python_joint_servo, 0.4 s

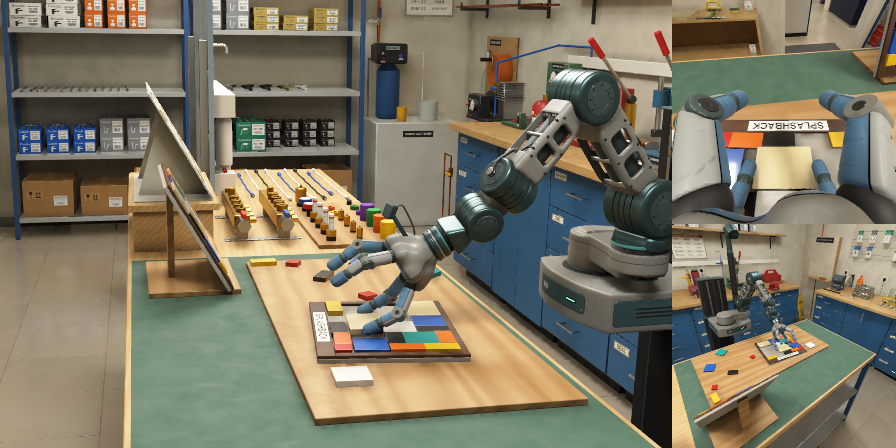R joints -84 73 30 114 19 -19 153, 647 174 87, 83 -15 -54, -50 -63 -60, 126, tips 0 -72 158, 72 0 158, 0 73 158, -72 0 157. Torso joints 577. Base. Camera 1061 1698 563, -24 -95 -22, -97 24 1
arm.servo_j([-1.471, 1.270, 0.528, 1.994, 0.332, -0.332, 2.676])
arm.gripper.move(0.126)
arm.move_thumb(0.000, -0.072, 0.158)
arm.move_index(0.072, 0.000, 0.158)
arm.move_middle(0.000, 0.073, 0.158)
arm.move_ring(-0.072, 0.000, 0.157)
torso.move(0.577)
base.move(0.000, 0.000, 0.000)

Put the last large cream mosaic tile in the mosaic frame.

arm.servo_j([-1.465, 1.268, 0.547, 1.992, 0.329, -0.349, 2.681])
arm.gripper.move(0.135)
arm.move_thumb(0.000, -0.081, 0.158)
arm.move_index(0.082, 0.000, 0.158)
arm.move_middle(0.000, 0.074, 0.160)
arm.move_ring(-0.074, 0.000, 0.160)
